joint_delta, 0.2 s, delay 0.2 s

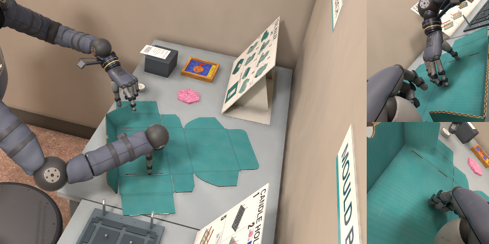R joints 42 27 -31 73 74 -82 -63, 579 -169 775, 3 2 -100, 14 99 3, 96, tips 15 -12 122, 21 105 124, 4 106 125, -13 107 122, -28 104 102. L joints 41 37 -52 111 55 -46 0, 513 16 861, 21 -31 -93, -50 78 -38, 49, tips 15 -3 125, 15 -91 125, 6 -44 75, -10 -41 66, -22 -39 59. Torso joints 630. Base. Camera 375 -1282 1838, 21 76 -62, 98 -18 11

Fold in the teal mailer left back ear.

R498488486462489506483500t500505501i500500500m500503502 L528492492451546492462494t500495496i500505493m500500500r500500500l500500500 T499 B500500500
